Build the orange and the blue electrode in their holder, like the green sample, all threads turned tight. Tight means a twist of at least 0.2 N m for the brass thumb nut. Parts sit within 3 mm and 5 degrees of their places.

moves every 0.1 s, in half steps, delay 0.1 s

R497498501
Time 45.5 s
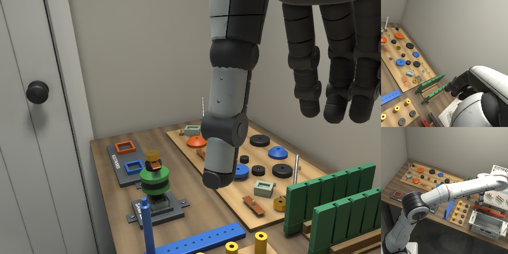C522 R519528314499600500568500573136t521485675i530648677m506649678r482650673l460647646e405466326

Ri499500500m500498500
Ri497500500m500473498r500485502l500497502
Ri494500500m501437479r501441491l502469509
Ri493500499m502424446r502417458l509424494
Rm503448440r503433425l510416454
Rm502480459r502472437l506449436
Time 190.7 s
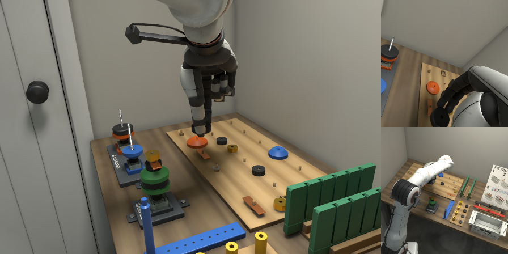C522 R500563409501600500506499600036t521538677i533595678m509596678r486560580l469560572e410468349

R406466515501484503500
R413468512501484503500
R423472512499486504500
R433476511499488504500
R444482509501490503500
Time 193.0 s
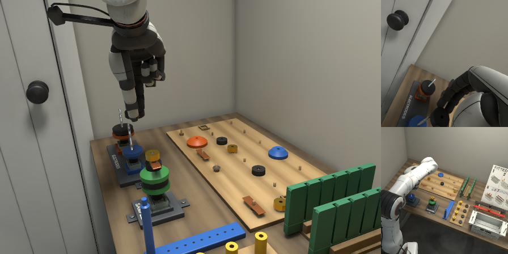C522 R465556413500600501487499599036t521538677i533595678m509596678r486560580l469560572e383460343

R486512496
R492508497
R497504498
hold
hold
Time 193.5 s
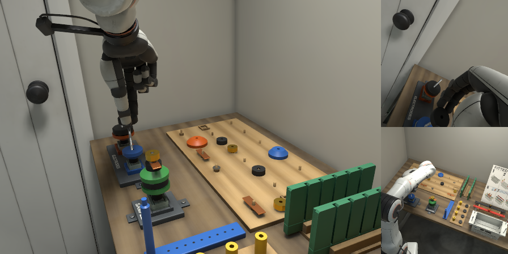C522 R462558413501600501487499599036t521538677i533595678m509596678r486560580l469560572e381460342

R500500500
R500502500
R500502500
R498502499
R498504499
R500504500
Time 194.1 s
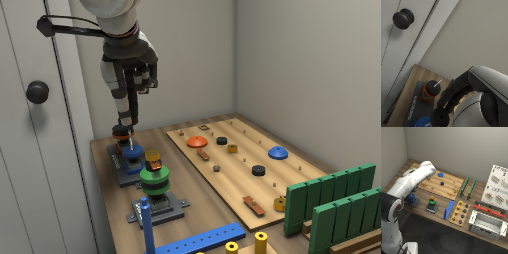C522 R462559413501600501487499599036t521538677i533595678m509596678r486560580l469560572e381460342

R500504500
Rm499494498r499501499
R498502499
hold
hold
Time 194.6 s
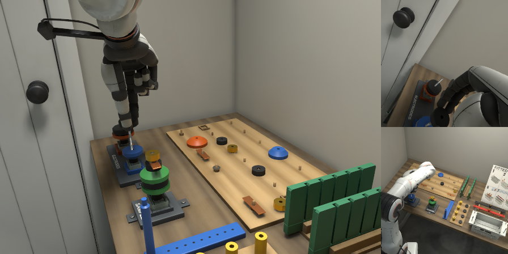C522 R462560413501600501487499599036t521538677i533595678m508596678r485561579l469560572e381460342

hold
R500516500
R500532500
R499544497
R499546497
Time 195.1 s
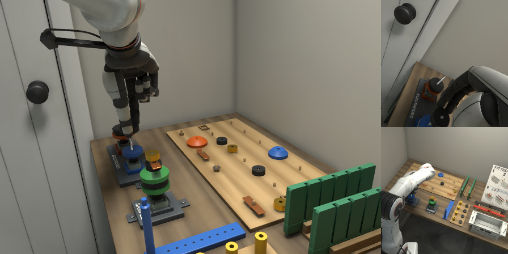C522 R462565413501600501487499599036t521538677i533595678m508595678r485561579l469560572e383460343

R500542500
R500534500
R499524497
R499516497
R498508499
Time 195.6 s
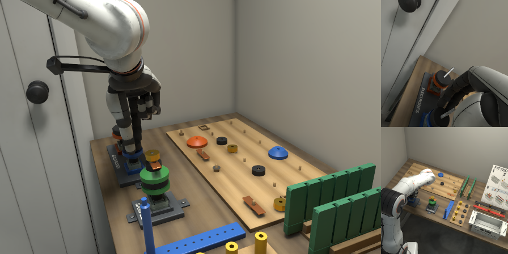C522 R462575413501600501487499599036t521538677i533595678m508595678r485561579l469560572e387461344

hold
hold
Rt500509498
Rt500505499i500498499m500497499
Rt501500500i500500501m500499500
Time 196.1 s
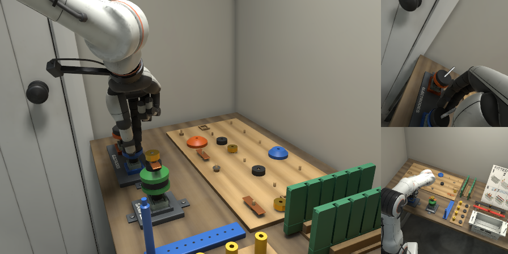C522 R462575413501600501487499599036t521538677i533595678m508595678r485561579l469560572e388461345

R500500500t500499500i500501500m500501500
Rt500499500i500502500m500502500
Rt500498500i500503500m500503500
Rt500497500i500503500m500503500
Rt500497500r500499501l500499501
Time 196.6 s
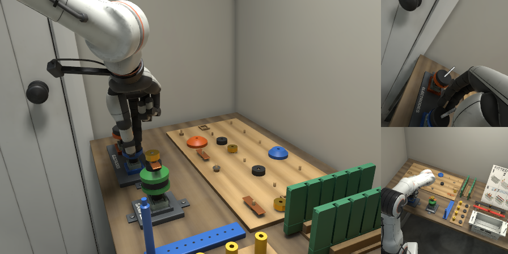C522 R462576413501600501487499599042t522535677i533598678m508598678r485561579l469560572e388461345

Ri500502500m500502500r500498506l501497504
Ri500501500r500498505l501497508
Rr500498509l501499504
Rl500500502
Rr500499506l500500502
